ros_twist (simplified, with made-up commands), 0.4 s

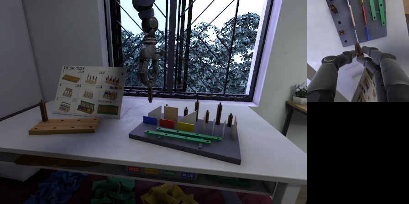R 876 -328 210, -6 -2 -100, -94 34 5, 4, tips 0 -14 177, 15 19 178, -15 7 176. Base. Camera 147 -626 367, 89 34 -31, 36 -93 1

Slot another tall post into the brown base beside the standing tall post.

twist: {linear: {x: -0.104, y: 0.211, z: -0.031}, angular: {x: 0.00, y: -0.01, z: 0.18}}
gripper: {position: 0.000}
thumb: {thumb_x: 0.000, thumb_y: 0.000, thumb_z: 0.000}
index: {index_x: 0.000, index_y: 0.000, index_z: 0.000}
middle: {middle_x: 0.000, middle_y: 0.000, middle_z: 0.000}
cmd_vel: {linear: {x: 0.000, y: 0.000}, angular: {z: 0.000}}
